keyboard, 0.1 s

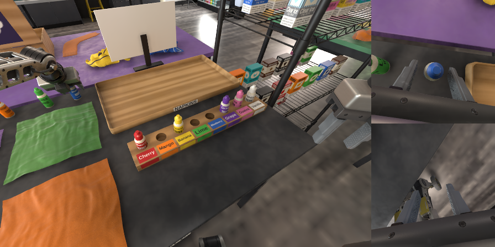R 303 260 192, 0 100 0, 98 0 -21, 49. L -454 381 529, -24 82 52, 91 0 41, 57. Base. Head -8 48. Camera 427, 0 74 67, 100 0 0

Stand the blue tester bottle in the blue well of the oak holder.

L> a1 x5
